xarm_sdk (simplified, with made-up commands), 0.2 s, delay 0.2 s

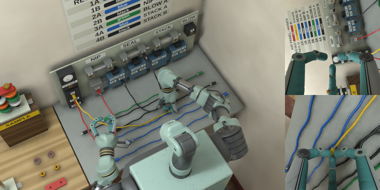R 482 -265 17, -24 -2 -97, 97 5 -24, 9, tips 0 -13 132, 11 6 132, -11 6 132. L 464 76 269, 91 -41 0, -13 -28 -95, 29, tips 0 23 132, 19 -11 132, -19 -11 132. Base. Camera -295 292 1761, 45 -23 -86, -47 -88 -1
right.set_servo_cartesian([482.1, -265.2, 16.6, -165.9, 0.1, 93.0])
right.set_gripper_position(53)
right.move_thumb(0.0, -13.0, 132.2)
right.move_index(10.6, 5.9, 131.7)
right.move_middle(-10.6, 6.0, 131.8)
left.set_servo_cartesian([464.0, 76.2, 269.4, -90.2, -17.7, -113.9])
left.set_gripper_position(173)
left.move_thumb(0.0, 22.8, 132.4)
left.move_index(19.4, -11.3, 132.5)
left.move_middle(-19.2, -10.9, 132.2)
base.move(0.0, 0.0, 0.0)

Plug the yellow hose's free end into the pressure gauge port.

right.set_servo_cartesian([483.4, -264.8, 10.4, -166.0, 0.2, 93.0])
right.set_gripper_position(120)
right.move_thumb(0.0, -18.4, 132.8)
right.move_index(16.1, 8.9, 132.3)
right.move_middle(-15.1, 9.1, 132.3)
left.set_servo_cartesian([464.0, 76.1, 269.4, -90.2, -17.8, -113.9])
left.move_thumb(0.0, 22.6, 132.9)
left.move_index(19.7, -11.3, 132.6)
left.move_middle(-19.4, -11.1, 132.3)
